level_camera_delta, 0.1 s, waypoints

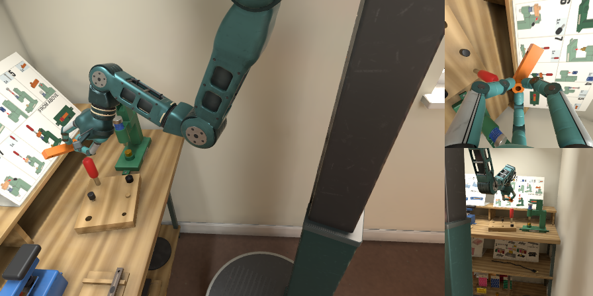R -440 491 624, -77 62 14, -43 -68 60, 14, tips 0 -16 151, 12 7 152, -14 8 151. Base. Camera 1543, -3 65 76, 100 4 0

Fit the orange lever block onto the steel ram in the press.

R500491506486511504486t500520489i473485479m526485482 B500500500
